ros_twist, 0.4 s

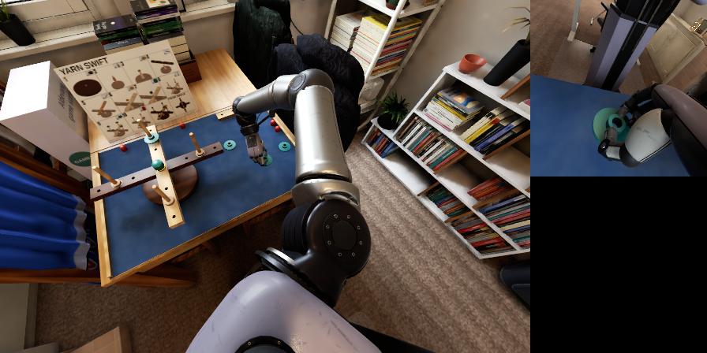R 351 -385 82, -30 -22 -93, -60 80 0, 9, tips 15 24 90, 15 53 92, 5 37 56, -8 35 50. Base. Head -52 59. Camera 93 -56 668, 32 -40 -86, -78 -62 0

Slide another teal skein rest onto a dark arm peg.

twist: {linear: {x: 0.164, y: 0.206, z: 0.114}, angular: {x: -0.01, y: 0.01, z: -0.96}}
gripper: {position: 0.005}
thumb: {thumb_x: 0.000, thumb_y: 0.000, thumb_z: 0.000}
index: {index_x: 0.000, index_y: 0.000, index_z: 0.000}
middle: {middle_x: 0.000, middle_y: 0.000, middle_z: 0.000}
ring: {ring_x: 0.000, ring_y: 0.000, ring_z: 0.000}
cmd_vel: {linear: {x: 0.000, y: 0.000}, angular: {z: 0.000}}
head: {pan: 0.00, tilt: 0.00}
